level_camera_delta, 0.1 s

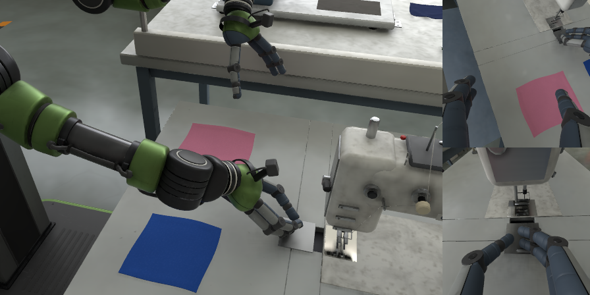R 131 585 499, 77 62 -14, -17 0 -98, 7, tips 0 -12 145, 12 11 146, -12 12 147. L 84 471 800, 36 86 -37, -66 -5 -75, 126, tips 0 75 145, 12 -74 147, -12 -74 147. Camera 611, 0 64 77, 100 -1 0

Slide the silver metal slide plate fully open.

R469506508501500501502t500500500i500501500m500503501 L500500500
